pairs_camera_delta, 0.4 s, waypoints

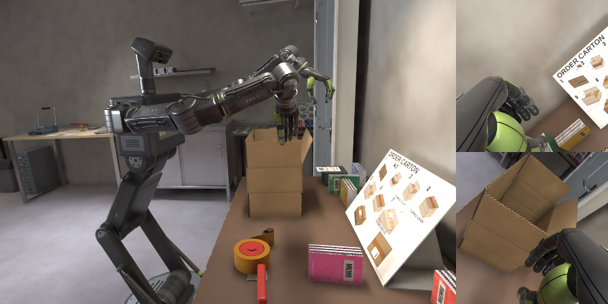R 178 -41 900, 7 97 24, 20 -25 95, 29, tips 15 25 124, 21 69 125, 4 69 125, -12 69 121, -27 72 109. L 368 -205 1078, 16 97 19, -93 9 36, 29, tips 15 -25 125, 21 -69 126, 4 -69 125, -12 -69 122, -27 -71 109. Base. Camera 528, -7 -97 -23

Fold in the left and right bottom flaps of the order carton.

R: position x=-19 y=-2 z=+11 rotation rx=+2.9 ry=+6.4 rz=+0.4 grip=+67 thumb thumb_x=+1 thumb_y=-36 thumb_z=-1 index index_x=+0 index_y=+34 index_z=+0 middle middle_x=+0 middle_y=+36 middle_z=+0 ring ring_x=+0 ring_y=+35 ring_z=+1 little little_x=+0 little_y=+32 little_z=-7 | L: position x=-37 y=+8 z=+84 rotation rx=+0.5 ry=+14.7 rz=+3.2 grip=+67 thumb thumb_x=+1 thumb_y=+37 thumb_z=-2 index index_x=+0 index_y=-33 index_z=+0 middle middle_x=+0 middle_y=-37 middle_z=+1 ring ring_x=+0 ring_y=-33 ring_z=+1 little little_x=+0 little_y=-31 little_z=-6 | base forward=+0 left=+0 turn_left=+0.0
